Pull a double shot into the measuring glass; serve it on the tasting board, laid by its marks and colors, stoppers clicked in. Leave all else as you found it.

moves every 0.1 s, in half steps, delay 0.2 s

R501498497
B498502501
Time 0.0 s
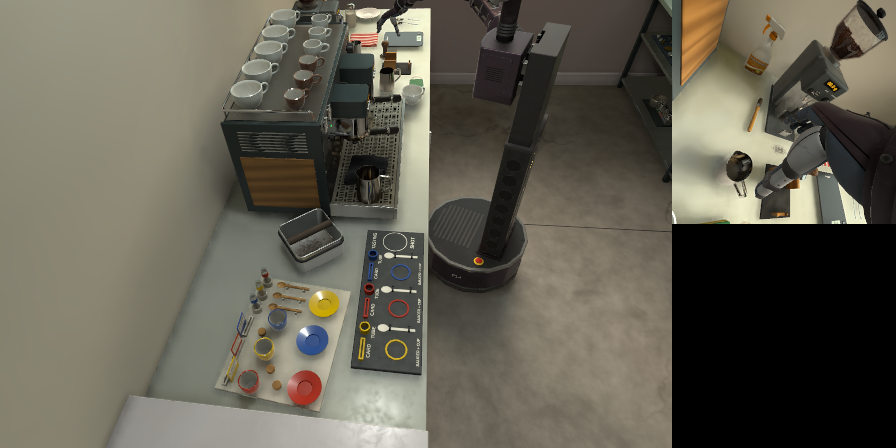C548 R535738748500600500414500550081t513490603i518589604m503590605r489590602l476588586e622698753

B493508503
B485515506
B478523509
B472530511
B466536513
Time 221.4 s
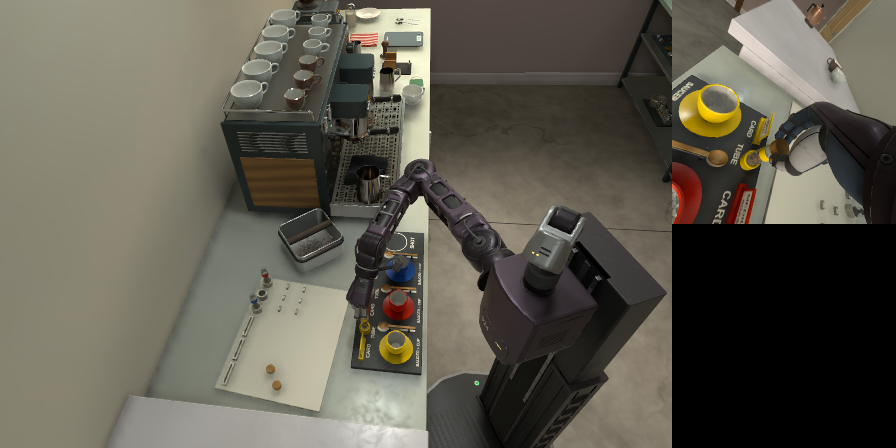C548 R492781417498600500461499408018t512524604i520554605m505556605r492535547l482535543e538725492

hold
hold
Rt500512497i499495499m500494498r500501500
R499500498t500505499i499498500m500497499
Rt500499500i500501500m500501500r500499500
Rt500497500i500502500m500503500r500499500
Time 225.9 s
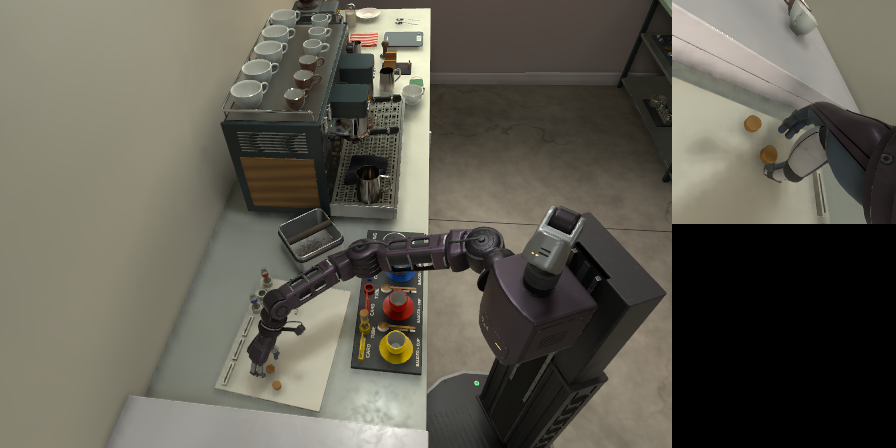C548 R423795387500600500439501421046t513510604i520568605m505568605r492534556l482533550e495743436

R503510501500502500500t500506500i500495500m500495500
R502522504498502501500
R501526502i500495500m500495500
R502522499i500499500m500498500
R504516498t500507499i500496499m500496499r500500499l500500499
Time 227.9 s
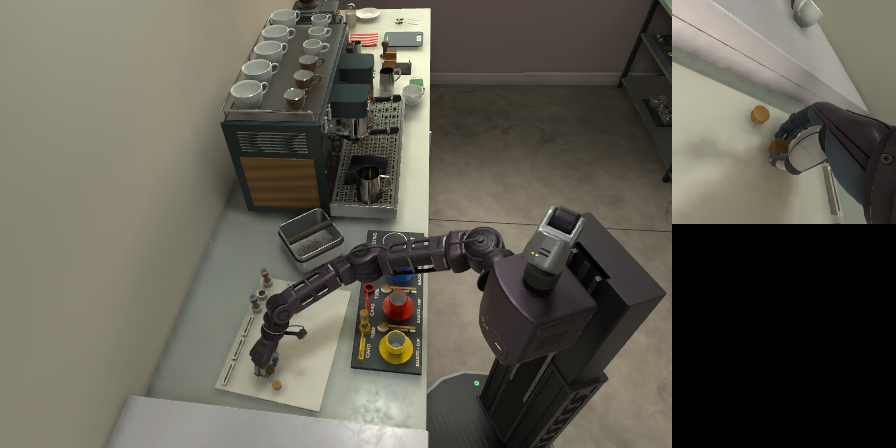C548 R423802388500600500438500421018t513525604i520555605m505556605r492534553l482533548e495746434

Rr500500498l500500498
R503494501
R502474508500504500500r500500498l500500498e498480517
R500454521500508500500
R496446548500514500500r500500498l500501498
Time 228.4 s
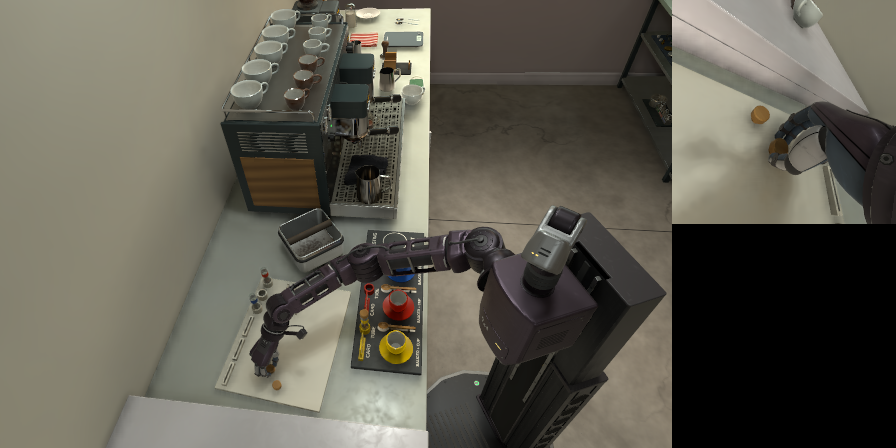C548 R423801388500600500438500421018t513524604i520555605m505555605r492534551l482534545e495745436

R494450574500522500500
R491458593500528500500
R490464605500532500500i499494498r500501499l500501499
R489468608500532500500
R487470609500532500500
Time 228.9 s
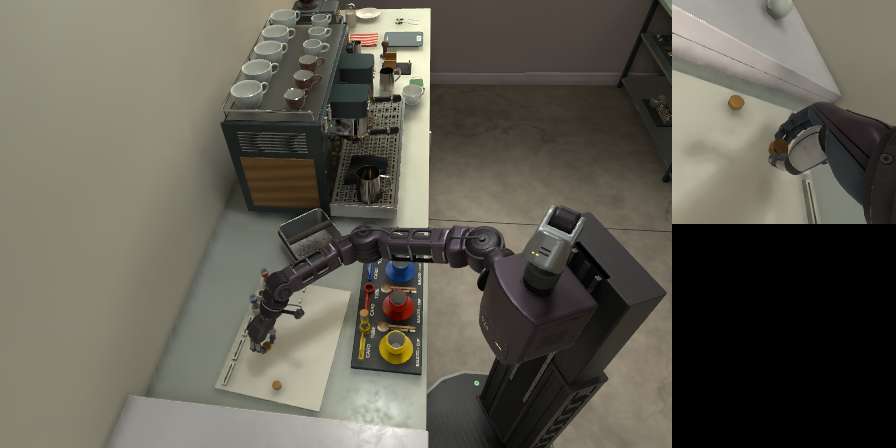C548 R421789406500600500425500434018t513524604i520555605m505555605r492534548l482535543e498738451

R488470606502532499500
R489470608502534499500t500514496r499501499e514476535
R489470608500532500500e514474531
R488470610500532500500
R487472609501532502500
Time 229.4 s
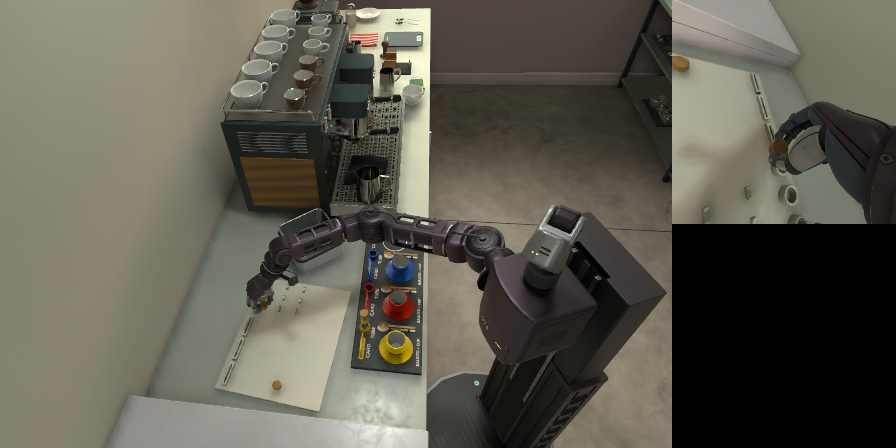C548 R417782435500600500409500460018t513524604i520555605m505555605r492535547l482535543e503733461

R490476605501532502500
R492490583502526499500
R495504559502520499500
R497506529
hold
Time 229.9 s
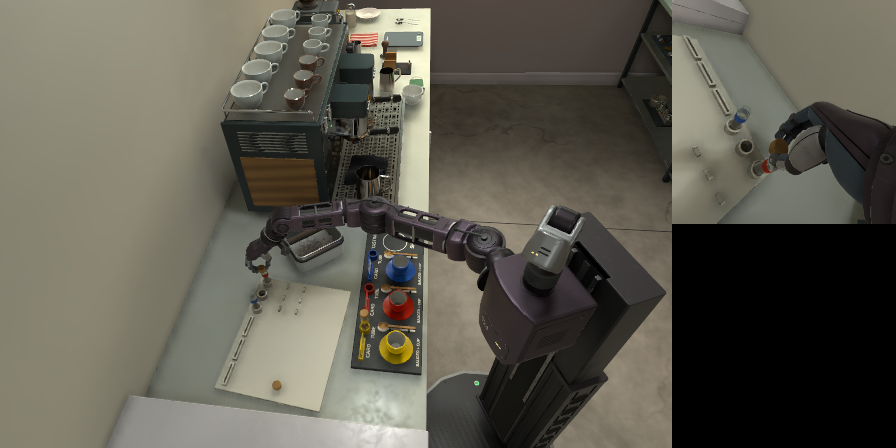C548 R414777461501600499401500485018t513524604i520555605m505555605r491535547l482535543e503731462

hold
hold
hold
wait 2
R505508497501502502500
R505516497
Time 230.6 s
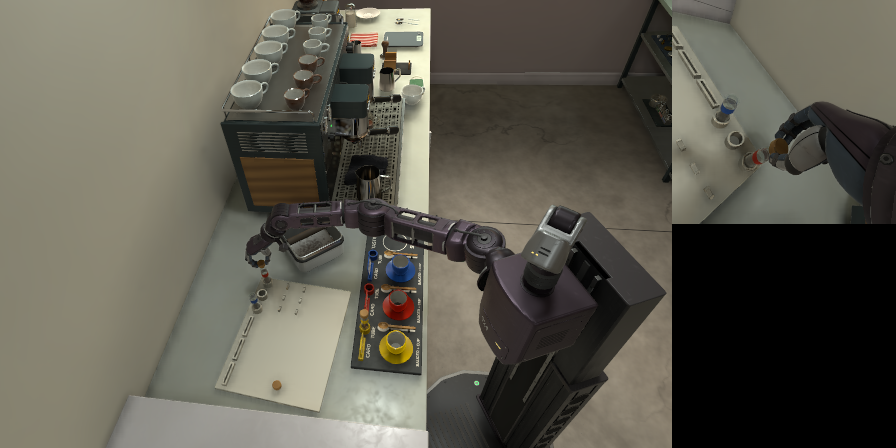C548 R413778463500600500401500488018t513524604i520555605m505555605r491535547l482535543e502731461

R506518499501500502500
R504516498
R504514498
R504514498
hold
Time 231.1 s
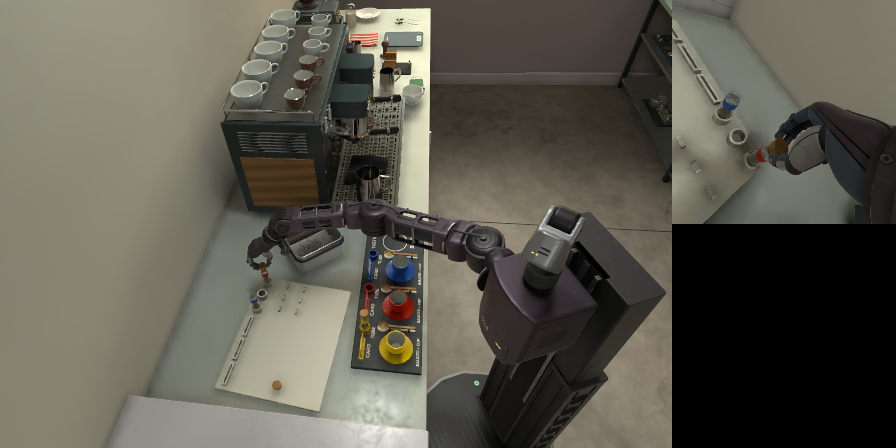C548 R414782463499600500401499488018t513524604i520555605m505555605r491535547l482535543e503733462

hold
Rt501511497i499496499m500494498r500501500
Rt500504499i500498500m500498499r500501500
Rt500499500i500501500m500501500r500499500
Rt500497500i500503500m500503500r500499500
Rt500495500i500505500m500505500
Rt500494500i500507500m500506500r500499503l500499503
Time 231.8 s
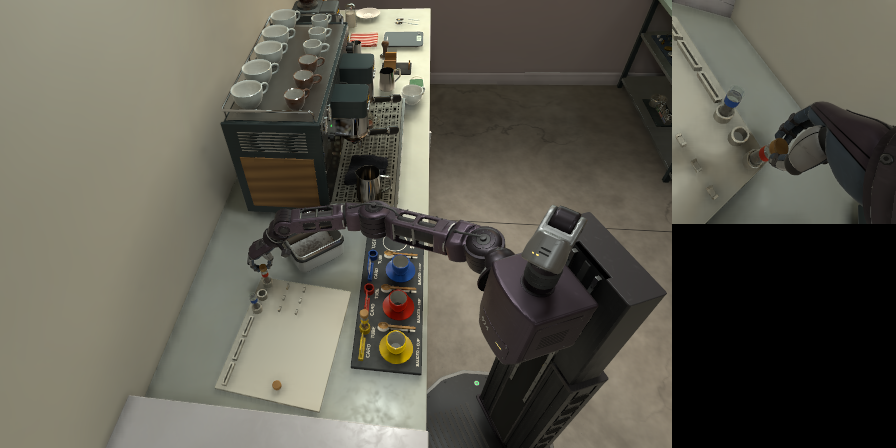C548 R414783463499600500401499488021t513523604i520556605m505557605r491535547l482535543e503734462

Ri500504500m500504500
Rm500501500r500499506l501498505
Rt500499500l500499502
R501494497
R499488498r500500502l500500501
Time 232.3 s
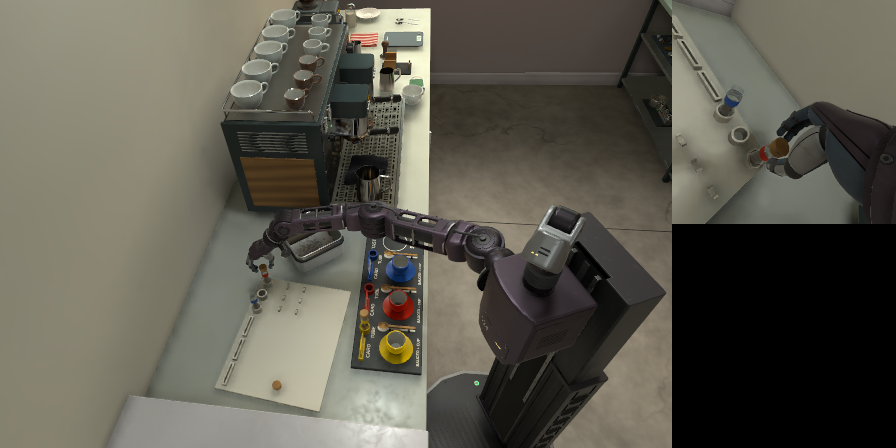C548 R414784464499600500401499488033t513517604i520562605m505562605r492534552l482534547e503734462

R499476498r500500502
R502468499
R508474498l500500501
R513482500l500500501
R523492501l500500501
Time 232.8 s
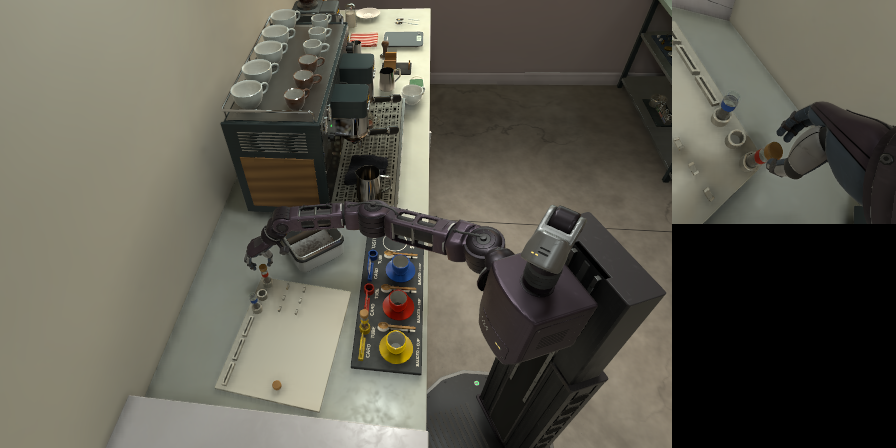C548 R413779464499600500401499488033t512517604i520562605m505562605r492534555l482533548e503732462

R532498501
R528506501l501500501
R516514500
R505518497
R501520497
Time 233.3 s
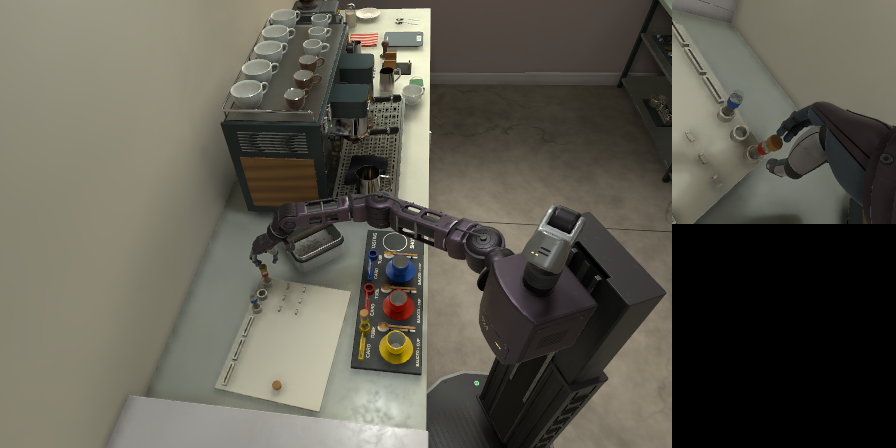C548 R419779464499600501401499488033t512517604i520562605m505562605r492534555l482533549e509732470

R504526498
R504538500
R503536501i500501501
Rm500502502
R501536502
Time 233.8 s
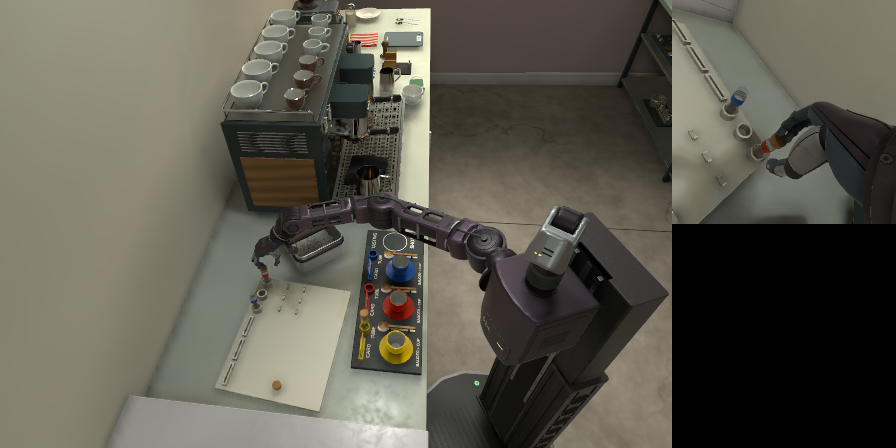C548 R419781464496600500401496488031t512517604i520561604m505560604r492534555l482533550e509734469

Rm500502502
hold
R502528504i500502502m500503503
R502508504
R501492502
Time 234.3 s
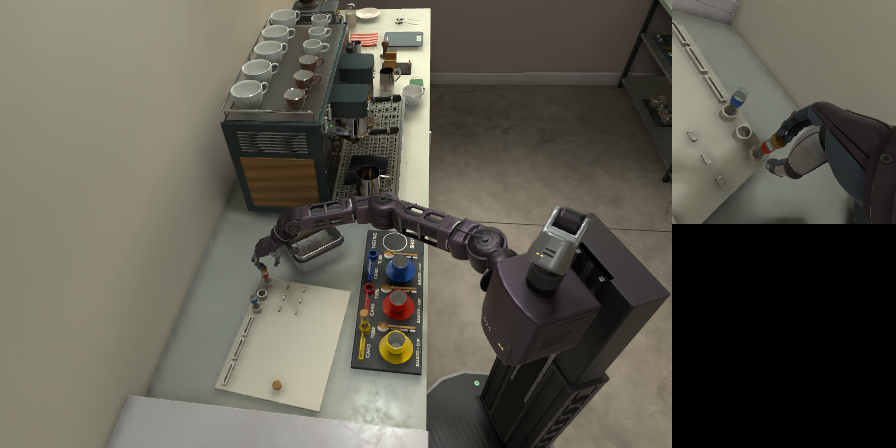C548 R419781464495600499401495488032t512517604i520561605m505561604r492534555l482533550e509734470

R500484500e495484498
R494480497e490482490
R480484492i500499499m500499499
R473496492
R478510493
